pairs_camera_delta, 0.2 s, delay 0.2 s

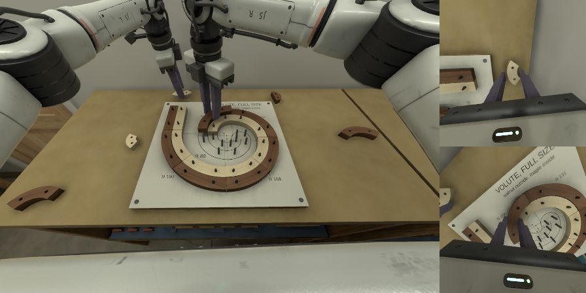R -26 -109 471, 1 60 80, 72 55 -43, 29. L -156 -226 585, 8 47 88, -17 -86 48, 41. Base. Head -2 53. Camera 366, 0 -60 -80

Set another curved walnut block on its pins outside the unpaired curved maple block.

R: position x=+1 y=+4 z=+5 grip=+15 | L: position x=+0 y=+7 z=+10 rotation rx=+0.0 ry=+0.4 rz=-0.3 grip=-22 | base forward=+0 left=+0 turn_left=+0.0
